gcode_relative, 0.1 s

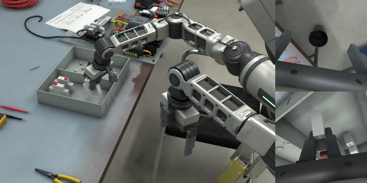R 405 -594 832, 11 -27 -96, 93 38 0, 18. L 400 -52 1035, 0 0 -100, 0 100 0, 110. Camera 899 577 1825, -40 -67 -63, -87 48 4

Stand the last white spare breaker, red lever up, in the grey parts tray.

T1 G91 G1 X1.6 Y-0.7 Z-4.0 A-4.8 B-2.3 C5.3 S0.0
T2 G91 G1 X0.0 Y0.1 Z0.0
